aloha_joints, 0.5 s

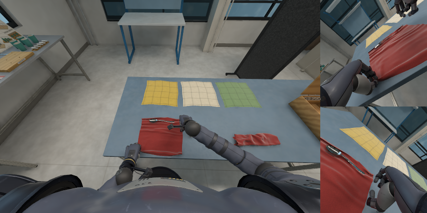R joints 13 35 -51 115 0 -74 60, 435 -139 57, 0 0 -100, 100 -3 0, 13, tips 18 28 107, 18 67 108, 7 44 74, -10 40 66, -21 39 60. L joints -33 26 -36 123 -43 -50 61, 283 132 19, 21 -1 -98, -98 2 -21, 0, tips 15 -43 122, 21 -56 125, 4 -55 124, -13 -52 122, -28 -54 109. Torso joints 834. Base. Head 0 54. Camera 123 0 715, 58 0 -81, 0 -100 0
[-0.570, 0.455, -0.629, 2.142, -0.744, -0.871, 1.061, 0.00, 0.015, -0.043, 0.122, 0.021, -0.056, 0.125, 0.004, -0.055, 0.124, -0.013, -0.052, 0.122, -0.028, -0.054, 0.109, 0.220, 0.607, -0.885, 2.015, -0.002, -1.297, 1.047, 0.13, 0.018, 0.028, 0.107, 0.018, 0.067, 0.108, 0.007, 0.044, 0.074, -0.010, 0.040, 0.066, -0.021, 0.039, 0.060, 0.834, 0.000, 0.000, 0.000, 0.000, 0.948]

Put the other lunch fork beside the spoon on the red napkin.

[-0.569, 0.455, -0.628, 2.141, -0.745, -0.870, 1.062, 0.00, 0.016, -0.048, 0.120, 0.020, -0.050, 0.123, 0.004, -0.054, 0.124, -0.013, -0.052, 0.122, -0.028, -0.054, 0.109, 0.095, 0.877, -0.813, 2.093, 0.084, -1.102, 1.080, 0.13, 0.018, 0.028, 0.107, 0.018, 0.067, 0.108, 0.007, 0.044, 0.074, -0.010, 0.040, 0.066, -0.021, 0.039, 0.060, 0.834, 0.000, 0.000, 0.000, -0.002, 0.948]
